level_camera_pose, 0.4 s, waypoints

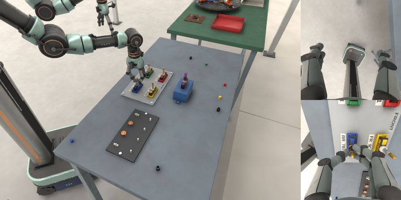R -75 627 783, 1 100 0, 93 0 -35, 5, tips 0 -11 145, 12 12 146, -12 10 146. L -278 518 1177, 0 100 0, 61 0 -79, 126, tips 0 75 145, 12 -74 147, -12 -74 147. Base. Camera 1512, 0 70 71, 100 0 0
R481657446501600500593500465005t500500500i500500500m500500500 L430630544500600500561500421126t500500500i500500500m500500500 B500500500

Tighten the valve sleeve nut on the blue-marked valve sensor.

R482657446500600500529500404000t500510495i500492497m500494497 L431630544
